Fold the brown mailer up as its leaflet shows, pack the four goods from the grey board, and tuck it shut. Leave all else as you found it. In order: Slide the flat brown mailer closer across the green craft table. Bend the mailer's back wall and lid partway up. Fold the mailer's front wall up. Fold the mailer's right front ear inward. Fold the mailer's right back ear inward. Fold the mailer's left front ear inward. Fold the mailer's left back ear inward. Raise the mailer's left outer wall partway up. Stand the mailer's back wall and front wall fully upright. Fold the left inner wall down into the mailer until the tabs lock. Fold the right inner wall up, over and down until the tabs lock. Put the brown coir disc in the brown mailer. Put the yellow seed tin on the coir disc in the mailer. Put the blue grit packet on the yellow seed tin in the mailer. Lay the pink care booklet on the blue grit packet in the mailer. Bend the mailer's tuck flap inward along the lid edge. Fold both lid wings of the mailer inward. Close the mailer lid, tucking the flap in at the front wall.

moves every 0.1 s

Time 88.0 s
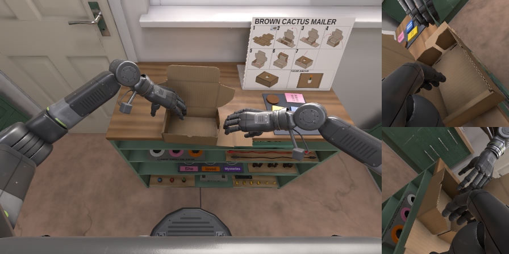C556 R542631329476594524404473509059t515510625i521584626m504584625r488585622l472587610e626586259 L479630350498599513400497507095t515508624i521398625m504397626r488397622l472400604e403589294 E500555

R511515480481498510500 L505507501504500500500e501501500
R510515480487502511500 L504508501504500500500
R510516478496508512500 L503509500505500500500
R510516476504513513500 L502509499505500501500
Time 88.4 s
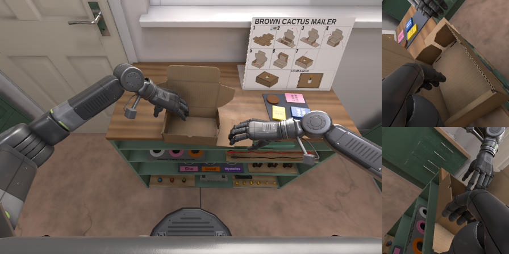C556 R546637321462592508409461517059t515510625i521584626m504584625r488585622l472587610e627587252 L481634351497598519400496507095t515508624i521398625m504397626r488397622l472399604e403590293 E500555

R511517476507515513500 L501509498505500501500
R511519478507515513500 L499510499504500500500
R511522482507515513500 L499511499503500500500
R510524486507515513500 L499512500
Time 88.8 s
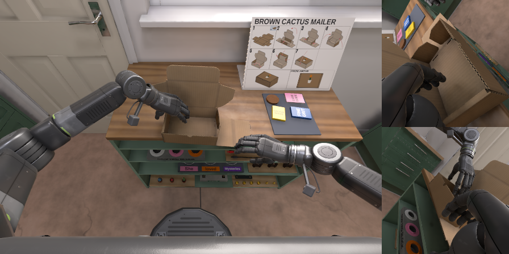C556 R549644314450583525422444529059t515510625i521584626m504584625r488585622l472587610e628589235 L482638351497597524400495507095t515508624i521398625m504397626r488397622l472399604e403592292 E500555

R510526490507515513500e468542449 L499513500
R509528494507515513500e457547453 L499513500
R508529498507515513500e447549460 L499513500
R507528502507515512500e443544471 L499512500
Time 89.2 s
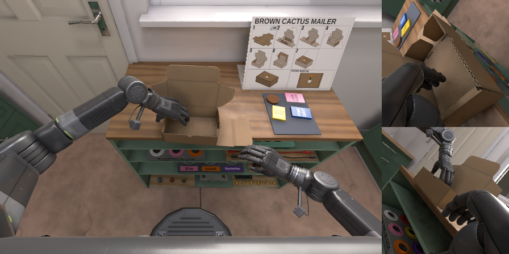C556 R553654312443570543441429537059t515510625i521584626m504584625r488585622l472587610e613606217 L482642351496597525400495507095t515508624i521398625m504397626r488397622l472399604e404594291 E500555

R506528505506515512500e440542480 L499514500
R507531509505513511500e446536496 L499513500
R508537512504510509500 L500511500
R507531512503506505500 L500508500
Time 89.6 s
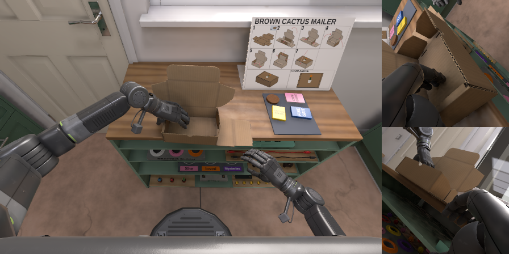C556 R557665315442558558459418540059t515510625i521584626m504584625r488585622l472587610e593620214 L482647351496597525400495507095t515508624i521398625m504397626r488397622l472399604e405596290 E500555

R504517507 L500507500
L499507500
hold
hold
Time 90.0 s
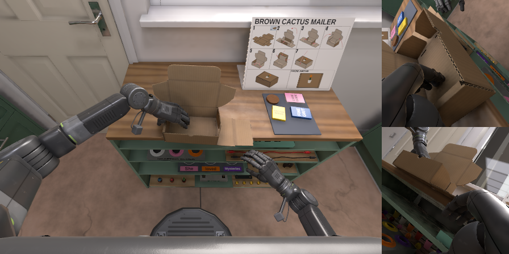C556 R558670317443556560461417540059t515510625i521584626m504584625r488585622l472587610e590622218 L482648351498597525400496507096t515508624i520397625m504397626r488397622l472399604e405596290 E500555

hold
R501498507 Li502502501
R502497512e494505508
R502496517
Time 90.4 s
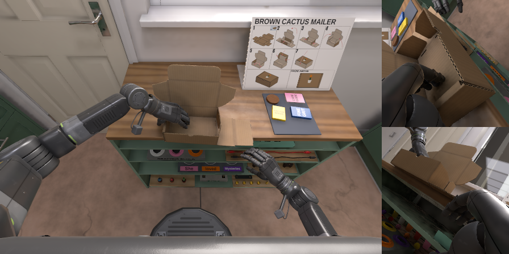C556 R558669320443556560461417540059t515510625i521584626m504584625r488585622l472587610e589623219 L482648351498597525400497507096t515508624i520397625m504397625r488397622l472399604e405596290 E500555

R502494516499499500500
R504483513499497500500 Li503502501
R507473508498494499500
R509467509497491497500
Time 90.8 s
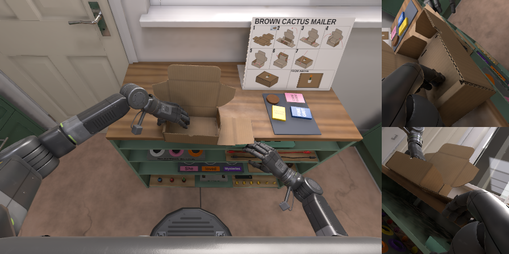C556 R560662323440558556458418540059t515510625i521584626m505584625r488585622l472587610e592622222 L482648351499597525400497507096t515508624i520397625m504397625r488397622l472399604e405596290 E500555

R510466513497488496500 Li503503501
R508466517496486495500e537480525
R504466517496485495500m499501500e535479529
R500465518496486494500e532478531
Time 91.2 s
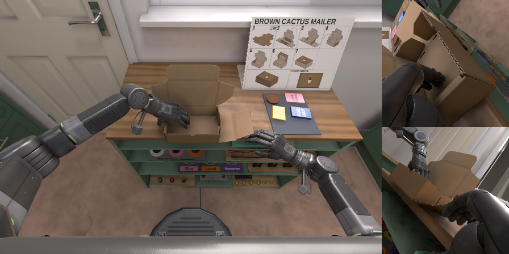C556 R562650329435564541446423535059t515510625i521584626m504584625r488585622l472587610e605615229 L482648351498597525400497506096t515508624i520396625m504397625r488397622l472399604e405596290 E500555

R496466518496486494500 Li503505501
R493467518496486493500
R490468519497486493500 Li503505501
R485469518497486493500m500502500 Li504506502
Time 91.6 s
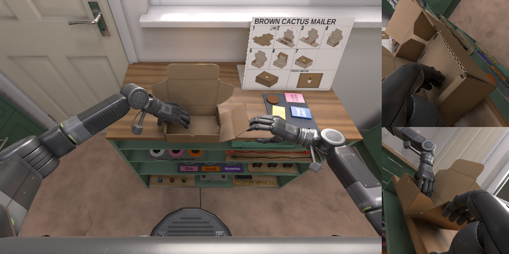C556 R560638335435571526434430527059t515510625i521584626m504583625r488585622l472587610e613608243 L482648351498597525400497506096t515508624i520396624m504397625r488397622l472399604e404596290 E500555

R480471516498486493500
R477473514498486493500 Li504507502
R475476514498486493500
R472478514498487492500 Li503507502
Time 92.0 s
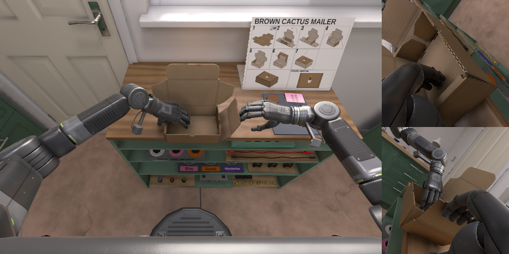C556 R551629340439578512424437516060t515510625i521584626m504584625r488585622l472587610e614604257 L482648351499597525400497506096t515508624i521396625m504397625r488397622l472399604e404596290 E500555

R469481513498489490500
R466484511498491487500 Li503507503
R465487510499492486500e491487535
R467493507499495489500 Li503508503
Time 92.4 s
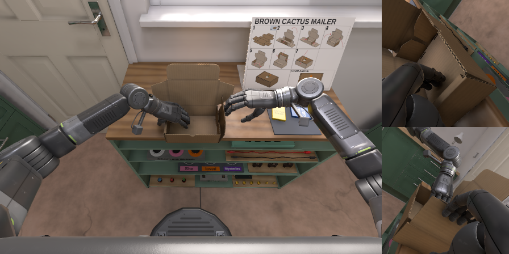C556 R539623344452587503413451507060t515510625i521584626m504585625r488585622l472587610e610600271 L482648351499597525400497506096t515508624i521397625m504397625r488397622l472399604e405596289 E500555

R471500504500498494500
R474507501500500497500
R476511501500500497500
R478515501500500496500m500499500 Li503506502
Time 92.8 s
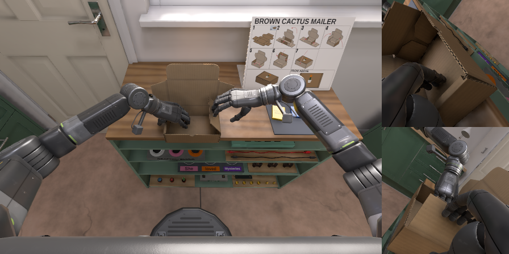C556 R530626345456590502410456506060t515510625i521583626m504585625r488585622l472587610e606600277 L482648351499597525400497506095t515508624i521399626m504397625r488397622l472399604e404596290 E500555

R481519501500500494500i500501500
R486522501500501491500i500502500
R490523501499501489500 L497506498
R495522500499500486500 Li503506502
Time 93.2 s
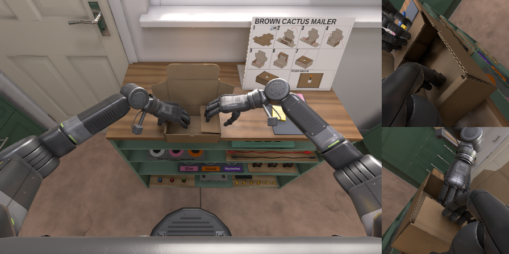C556 R525635345467594502406467507060t515510625i521585626m504584625r488585622l472587610e602601279 L482648351499597525400497506095t515508624i521398626m504397625r488397622l472399604e405596290 E500555

R499519500500500484500t500502500i500498500m500497500r500497500l500499500
R499516500502500484500t500504500m500499500l500497500 Li503505501
R496514500505501486500t500507500i500497500m500498500r500495500l500495500
R495512499507501488500r500497500
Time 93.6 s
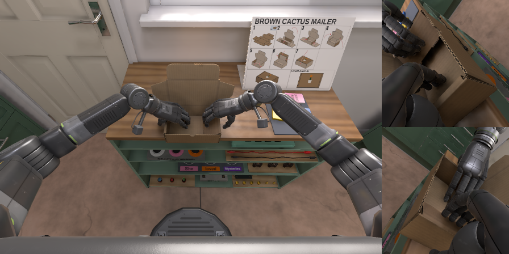C556 R525641346486599505401485507054t515514625i521583625m504583625r488581622l473582610e601600282 L483648351499597525400497506095t515508624i521399626m504397625r488397622l472399604e405596289 E500555

R495510498507501489500t500506499i500496500m500496500r500496500l500496499
R497509498506501490500t500505499i500495500m500496500r500496500l500496499
R497509499505501491500t500504499i500494500m500496500r500495500l500496500 Li503503500
R497508500503500491500t500504500i500495500m500496500r500496500l500497500 Li503503500
